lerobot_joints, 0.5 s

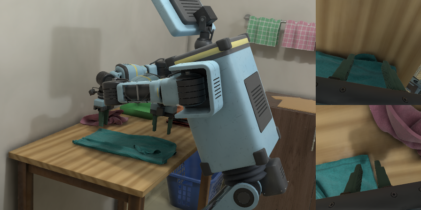R joints 106 15 -92 71 83 -83 57, 580 -76 842, 0 0 -100, -1 -100 0, 28. L joints 102 -6 -95 105 -104 91 22, 296 -109 857, 0 1 -100, -100 -1 0, 60. Torso joints 416. Base. Camera -384 1580 1461, 37 -89 -26, -91 -41 8
{"right_j1.pos": 106.2, "right_j2.pos": 15.4, "right_j3.pos": -92.2, "right_j4.pos": 70.9, "right_j5.pos": 82.8, "right_j6.pos": -82.5, "right_j7.pos": 56.6, "right_grip.pos": 25, "left_j1.pos": 102.5, "left_j2.pos": -6.2, "left_j3.pos": -94.8, "left_j4.pos": 104.6, "left_j5.pos": -103.6, "left_j6.pos": 90.5, "left_j7.pos": 21.8, "left_grip.pos": 54, "t1.pos": 416.2, "forward.pos": 0.0, "left.pos": 0.0, "turn_left.pos": 0.0}

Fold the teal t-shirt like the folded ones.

{"right_j1.pos": 104.9, "right_j2.pos": 14.4, "right_j3.pos": -92.5, "right_j4.pos": 69.0, "right_j5.pos": 81.9, "right_j6.pos": -81.4, "right_j7.pos": 55.9, "right_grip.pos": 25, "left_j1.pos": 100.6, "left_j2.pos": -6.1, "left_j3.pos": -97.2, "left_j4.pos": 103.7, "left_j5.pos": -106.0, "left_j6.pos": 88.7, "left_j7.pos": 21.3, "left_grip.pos": 36, "t1.pos": 416.2, "forward.pos": 0.0, "left.pos": 0.1, "turn_left.pos": 0.0}
